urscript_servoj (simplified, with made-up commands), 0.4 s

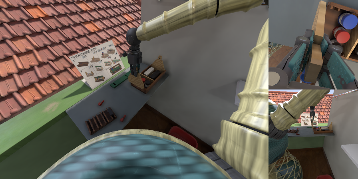R joints 133 25 51 112 -55 -66 18, 641 -35 201, -4 -3 -100, 72 -69 -1, 12. Torso joints 644. Base. Camera 128 -5 610, 66 -3 -76, -5 -100 0
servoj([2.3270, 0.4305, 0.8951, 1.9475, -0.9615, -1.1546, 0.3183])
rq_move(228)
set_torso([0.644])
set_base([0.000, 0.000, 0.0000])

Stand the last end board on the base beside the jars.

servoj([2.2989, 0.4610, 0.8664, 1.9005, -0.9989, -1.1729, 0.2389])
rq_move(240)
set_base([0.000, 0.000, -0.0002])
